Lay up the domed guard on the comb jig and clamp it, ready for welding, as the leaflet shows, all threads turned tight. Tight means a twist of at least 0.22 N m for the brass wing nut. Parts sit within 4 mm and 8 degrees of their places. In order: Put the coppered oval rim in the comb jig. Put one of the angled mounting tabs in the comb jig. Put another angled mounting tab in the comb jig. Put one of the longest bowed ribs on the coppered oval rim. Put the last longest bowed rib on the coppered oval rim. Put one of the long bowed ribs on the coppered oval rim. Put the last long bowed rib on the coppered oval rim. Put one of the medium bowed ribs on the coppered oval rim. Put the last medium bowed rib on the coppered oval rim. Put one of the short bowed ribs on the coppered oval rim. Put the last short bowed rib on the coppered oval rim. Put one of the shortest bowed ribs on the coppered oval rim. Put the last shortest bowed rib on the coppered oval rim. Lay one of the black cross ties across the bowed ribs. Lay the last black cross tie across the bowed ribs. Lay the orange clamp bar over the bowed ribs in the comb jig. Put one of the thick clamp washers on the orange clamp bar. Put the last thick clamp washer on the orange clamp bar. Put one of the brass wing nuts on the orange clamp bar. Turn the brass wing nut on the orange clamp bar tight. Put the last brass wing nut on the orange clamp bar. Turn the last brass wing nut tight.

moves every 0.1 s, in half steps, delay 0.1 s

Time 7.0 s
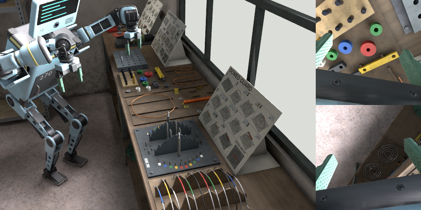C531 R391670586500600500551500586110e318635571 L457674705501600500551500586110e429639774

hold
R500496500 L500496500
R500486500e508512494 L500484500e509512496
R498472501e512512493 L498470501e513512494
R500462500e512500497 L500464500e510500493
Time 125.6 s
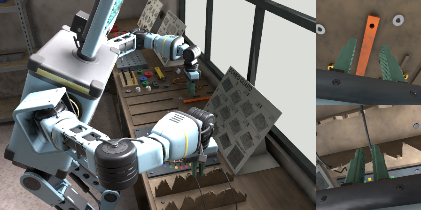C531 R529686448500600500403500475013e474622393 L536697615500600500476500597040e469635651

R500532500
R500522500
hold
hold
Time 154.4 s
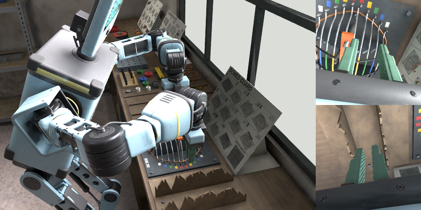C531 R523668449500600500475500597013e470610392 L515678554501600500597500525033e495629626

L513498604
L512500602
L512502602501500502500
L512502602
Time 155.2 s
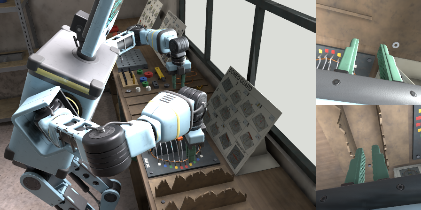C531 R523668449500600500475500597013e470610392 L520680599500600500597500525033e467631652

L512530597
L513540593
L510552583
L506566563e478502510
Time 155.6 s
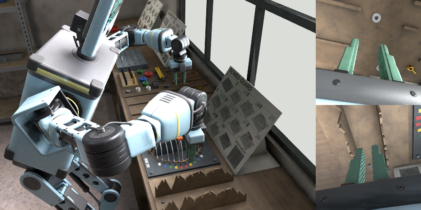C531 R523668449500600500475500597013e470610392 L522687620499600500597501525033e456633657

L503570542
L503554523499500498500
L501536508
L500516500
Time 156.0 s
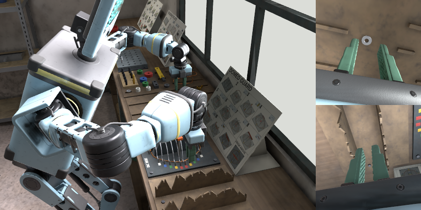C531 R523668449500600500475500597013e470610392 L523700629500600499597500525033e453634658

L499504498
hold
hold
L501510493500498500500
L503522483
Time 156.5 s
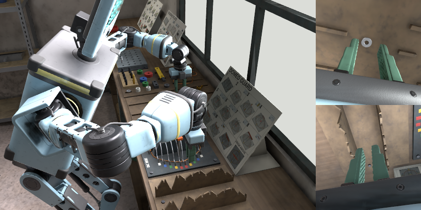C531 R523668449500600500475500597013e470610392 L523701628500600500597500525033e453634658

L503536483
L501544488
L499538494
L499528498
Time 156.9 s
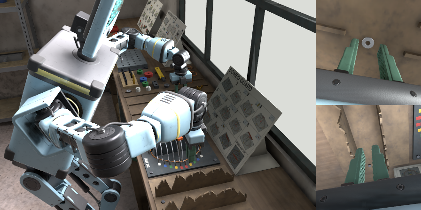C531 R523668449500600500475500597013e470610392 L524708625500600500597500525033e456636657

L500514500
hold
hold
hold
L500500500502500499467
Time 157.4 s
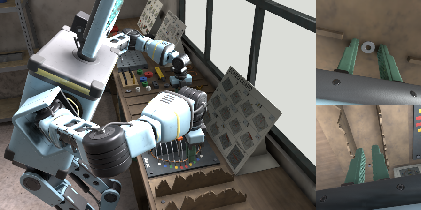C531 R523668449500600500475500597013e470610392 L524712625500600500597500525033e457637657

hold
hold
hold
L500498500
L500482500
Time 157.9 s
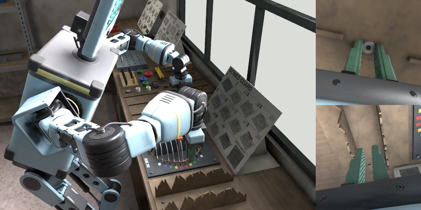C531 R523668449500600500475500597013e470610392 L524712625500600500597500525020e457637657

L499460498
L499434492
L497412479
L494406461
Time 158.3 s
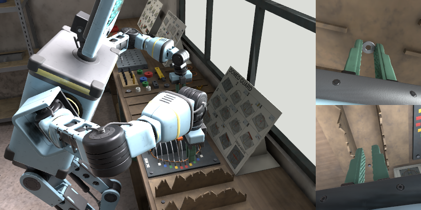C531 R523668449500600500475500597013e470610392 L524704624501600500597499526020e455636657

L489412441
L486428423
L482444410499500503500e538482483
L480462400
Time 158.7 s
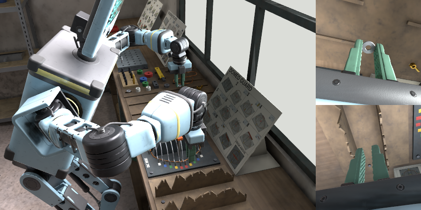C531 R523668449500600500475500597013e470610392 L521685612501600500597499526020e458632656

R500500500 L479474393501500502500
L478488392
L478494392
L478498392e568494450
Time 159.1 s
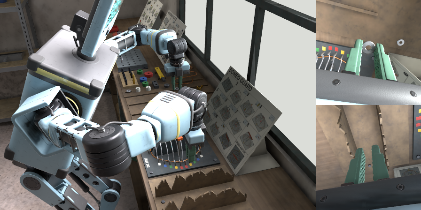C531 R523668449500600500475500597013e470610392 L517679589500600501597500526020e471630650

L478500392e570490441
L478500392
L478502392
L478502396500502500500
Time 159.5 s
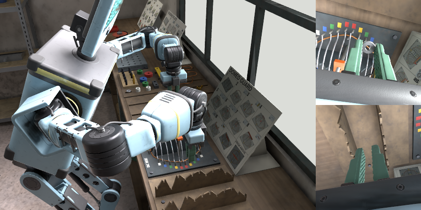C531 R523667449500600500475500597013e470610392 L512679566500600501597500526020e486629637

L481502403
L485502426e540494437
L489502450
L496502476
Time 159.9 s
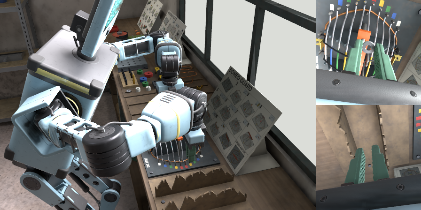C531 R523668449500600500475500597013e470610392 L508679545500600501597500525020e498629620

L499500494
L500500500
hold
L499500503
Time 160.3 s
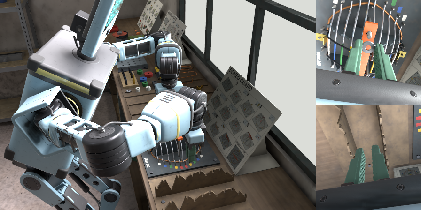C531 R523668449500600500475500597013e470610392 L508679542500600501597500525020e500629618

L497502508
L496506515
L494510516
L495512513
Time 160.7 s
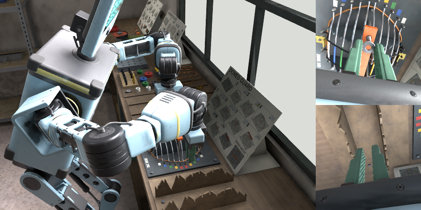C531 R523668449500600500475500597013e470610392 L507680544500600501597500525020e499629619

L498516505
L499518503
L500518500
L500516500
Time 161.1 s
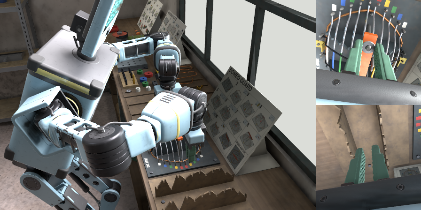C531 R523668449500600500475500597013e470610392 L507684545500600501597500525020e498631621

L500510500
hold
hold
L500502500500500500510
hold
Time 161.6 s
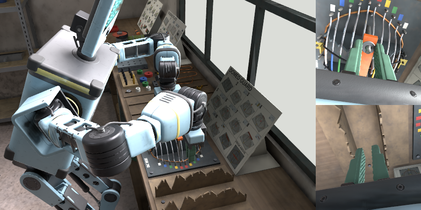C531 R523668449500600500475500597013e470610392 L507685545500600501597500525020e498632621

hold
hold
L500490500
L500476500
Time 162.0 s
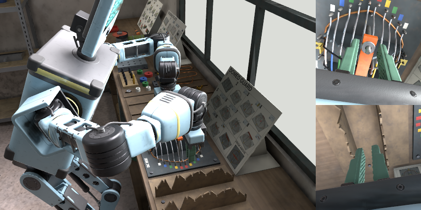C531 R523668449500600500475500597013e470610392 L507686545500600501597500525030e498632621

L513468514
L532470538
L547478562498500501503
L556488573e464492551
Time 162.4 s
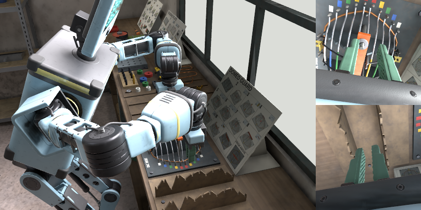C531 R523668449500600500475500597013e470610392 L510680549500600501597500525030e496630624

L561494578e467494543
L561498578e468500541
L561504578e472504532
L561504578e474502529
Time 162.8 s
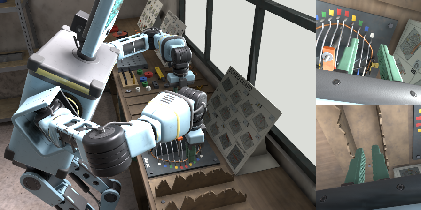C531 R523668449500600500475500597013e470610392 L522678566499600500597501525033e489629634

L560512576500498500500e479504522
L560520576
L556532572
L550550563
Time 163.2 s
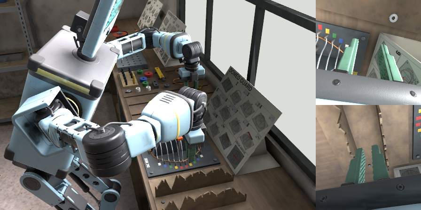C531 R523668449500600500475500597013e470610392 L535681583499600500597501526033e484630639

L540566552
L527574536499500498500
L515568520
L505552507
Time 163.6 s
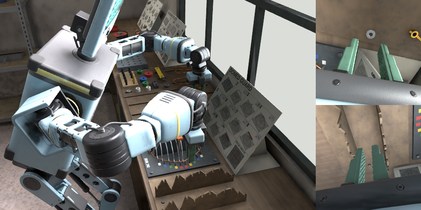C531 R523668449500600500475500597013e470610392 L544694595499600499597501525033e483636640

L503532501e501504497
hold
hold
hold
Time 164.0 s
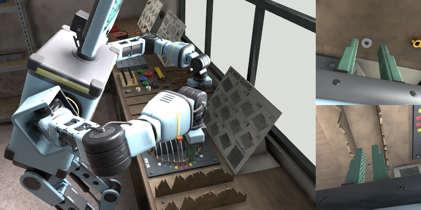C531 R523667449500600500475500597013e470610392 L545701596500600499597501525033e483638640

hold
L502510490
L503522481502500499500
L503536481
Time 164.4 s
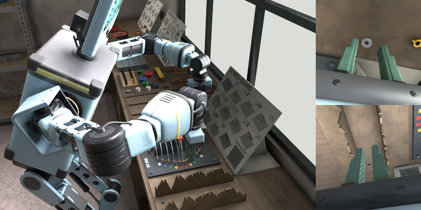C531 R523668449500600500475500597013e470610392 L545702595500600499597500525033e483638639

L502544486
L501540493
L501528497
L500514500
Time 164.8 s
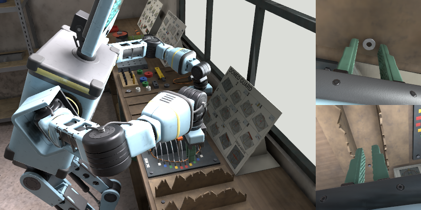C531 R523668449500600500475500597013e470610392 L546710592500600500597500525033e485642637

hold
hold
hold
L500502500500500500467
hold
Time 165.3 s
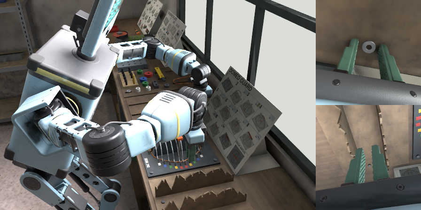C531 R523668449500600500475500597013e470610392 L546712592500600500597500525033e485643636

hold
hold
L500498500
L500484500
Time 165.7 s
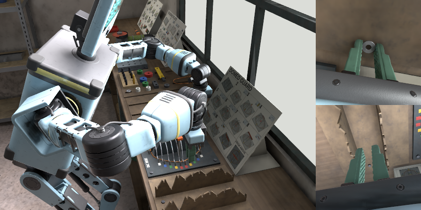C531 R523668449500600500475500597013e470610392 L546712592500600500597500525020e485643636

L500464500
L497436493
L494414481
L490408463e512462493
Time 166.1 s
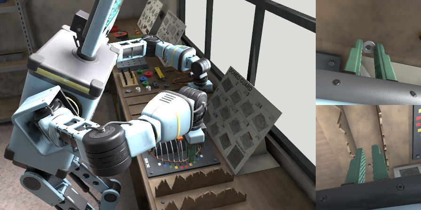C531 R523668449500600500475500597013e470610392 L545702591500600500597500525020e485640637

L484414444e516460486
L477428427
L474442415
L470460406
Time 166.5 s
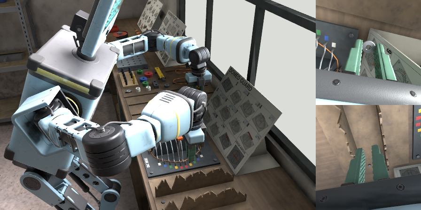C531 R523667449500600500475500597013e470610392 L541685577500600500597500525020e488632635

L467472401
L466482399e539488444
L467488396e537488440
L467494396e537494431
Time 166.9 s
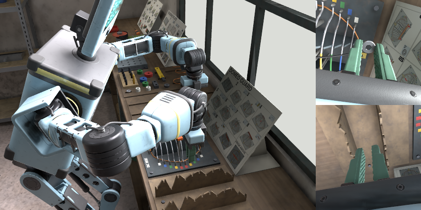C531 R523668449500600500475500597013e470610392 L534679556500600500597500526020e496630624

L467498396e536496427
L467502396e532498425
L467500396500502500500
L467498396
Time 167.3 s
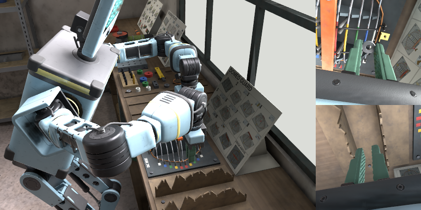C531 R523668449500600500475500597013e470610392 L527678533500600500597500525020e504629608

L466502397
L467500401
L471500410e507494422
L478502431
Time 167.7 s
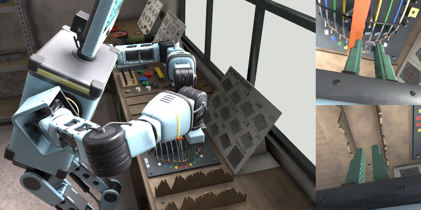C531 R523668449500600500475500597013e470610392 L520679511500600501597500525020e509629588

L486502454
L493502479
L498500495
hold
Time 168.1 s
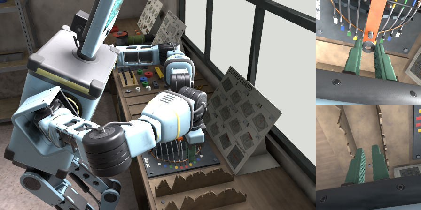C531 R523668449500600500475500597013e470610392 L518679502500600500597500525020e509628578

hold
L499502507
L498506516
L497510517
L497514512
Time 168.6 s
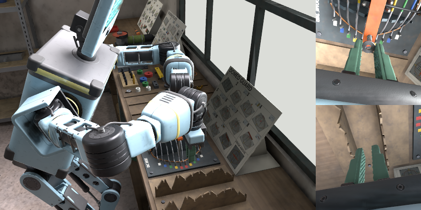C531 R523668449500600500475500597013e470610392 L517680504500600500597500525020e509629580

L499516507
L501518502
L500518500
L500518500
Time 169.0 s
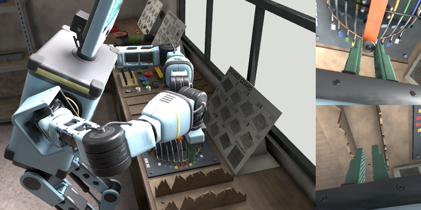C531 R523668449500600500475500597013e470610392 L517683505500600500597500525020e509631581

hold
hold
L500500500
hold
L500500500500500500510
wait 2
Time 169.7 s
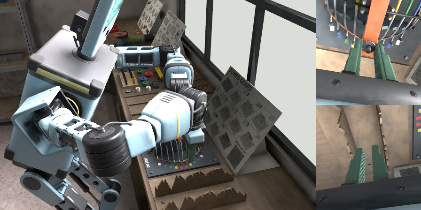C531 R523668449500600500475500597013e470610392 L517685505500600500597500525020e509632581

hold
hold
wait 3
L500498500
L500484500
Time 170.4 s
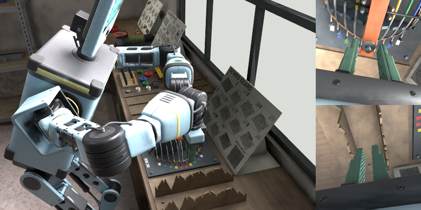C531 R523668449500600500475500597013e470610392 L517685505500600500597500525030e509632581

L502464505
L512446523
L523438547e496462541
L535446570
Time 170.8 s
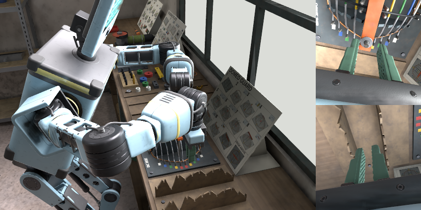C531 R523668449500600500475500597013e470610392 L518678508500600500597500525030e509629583

L542458584
L545472592500508500500
L548480595500514500524
L548486595500514500500e479494571
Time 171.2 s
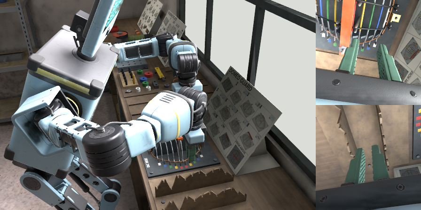C531 R523668449500600500475500597013e470610392 L526668525500600500597500522030e507624598

L548490595500514500500
L548494595500512500500
L546500595501510502500
L549500596500510500500
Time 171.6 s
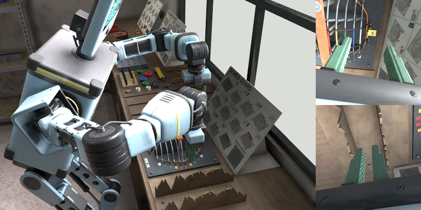C531 R523668449500600500475500597013e470610392 L537666546500600499599500512054e502624613

L549500596500510500500
L549500596502510499500e478494538
L549500596502510499500
L548498595500508500500
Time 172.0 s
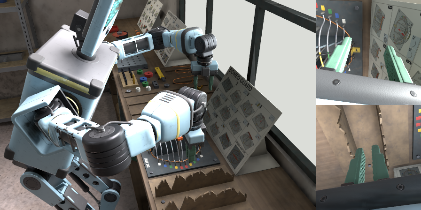C531 R523668449500600500475500597013e470610392 L547666567499600500600501504054e497625623

L546500595500508500500
L546504595501510497500
L548512595501512497500
L545532587500510500500
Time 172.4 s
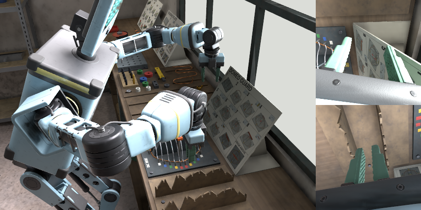C531 R523668449500600500475500597013e470610392 L557666588500600500600500497054e493625628

L538556575500508500500
L529580557e499526503
L520594539e499532503
L512598523e501538497
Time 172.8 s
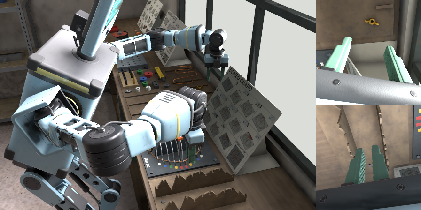C531 R523668449500600500475500597013e470610392 L566677605499600499600501491054e493630628

L507592512
L502572505
L499550503
L500522500
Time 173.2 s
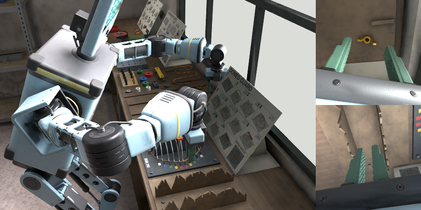C531 R523668449500600500475500597013e470610392 L567697609499600500600501491054e493638627

hold
hold
L500510489500502500500
L500522480500504500500
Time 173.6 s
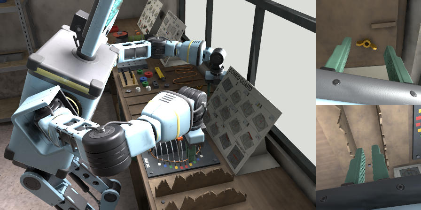C531 R523668449500600500475500597013e470610392 L567700609500600500600500491054e493639627

L499536478500504500500
L497544484
L499540492
L499530498
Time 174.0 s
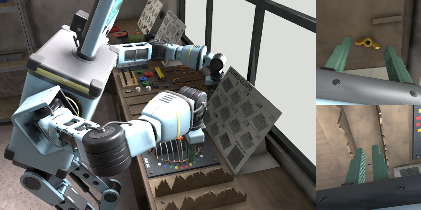C531 R523668449500600500475500597013e470610392 L567707605500600500599500489054e494643626

L500514500
hold
hold
L500500500500502500460
